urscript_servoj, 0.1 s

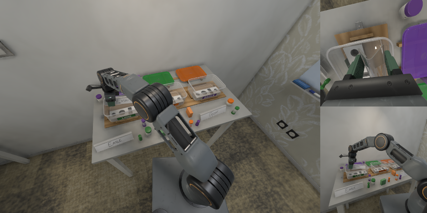R joints -43 50 60 9 60 114, 498 444 94, 3 22 -98, 96 25 8, 53. Torso joints 479. Base. Head -2 52. Camera 15 164 642, 61 -2 -79, -3 -100 0
servoj([-0.7504, 0.8726, 1.0489, 0.1637, 1.0542, 1.9875])
rq_move(110)
set_torso([0.479])
set_base([0.000, 0.000, 0.0000])
set_head([-0.0348, 0.9097])

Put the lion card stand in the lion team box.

servoj([-0.7493, 0.8730, 1.0574, 0.1630, 1.0447, 1.9848])
rq_move(123)
set_base([0.000, 0.000, -0.0001])
set_head([-0.0368, 0.9100])
